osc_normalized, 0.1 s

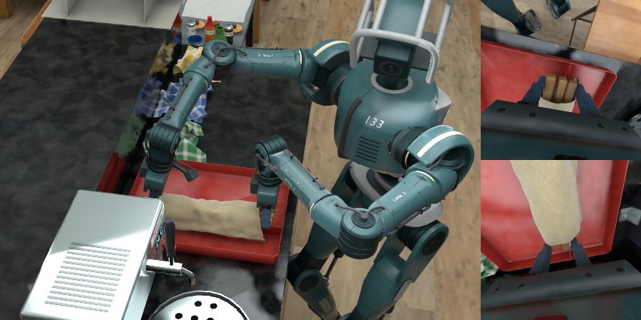R 605 -171 67, 14 -12 -98, 63 77 0, 38. L 380 13 62, 1 1 -100, 64 77 1, 58. Base. Camera 1067 1041 1359, -38 -64 -67, -87 50 1

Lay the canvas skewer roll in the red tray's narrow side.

[0.018, 0.022, -0.006, 0.000, 0.000, 0.000, 0.46, 0.018, 0.022, -0.005, 0.000, 0.000, 0.000, 0.15, 0.000, 0.000, 0.000]
